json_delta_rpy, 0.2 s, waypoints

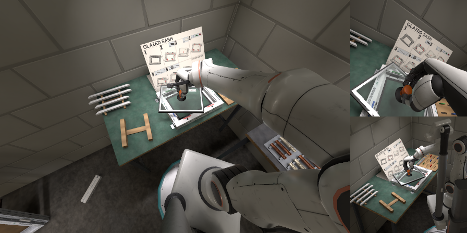R 455 290 142, 0 5 -100, 86 50 3, 22, tips 22 44 176, 35 86 178, 9 90 178, -15 61 79, -31 59 72. Base. Camera 3 178 698, 46 15 -87, 32 -95 0

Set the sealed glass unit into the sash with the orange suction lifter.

{"arm": {"position": {"x": 8.7, "y": -6.9, "z": 4.5}, "rotation": {"roll": 0.0, "pitch": -0.5, "yaw": 5.1}, "grip": 0.05, "thumb": {"thumb_x": 3.9, "thumb_y": 34.3, "thumb_z": -12.6}, "index": {"index_x": -3.7, "index_y": -17.0, "index_z": -6.2}, "middle": {"middle_x": -0.6, "middle_y": -17.2, "middle_z": -7.4}, "ring": {"ring_x": -0.4, "ring_y": 0.5, "ring_z": -0.6}, "little": {"little_x": 1.0, "little_y": -0.7, "little_z": 0.9}}, "base": {"forward": 0.1, "left": -0.1, "turn_left": 0.0}}
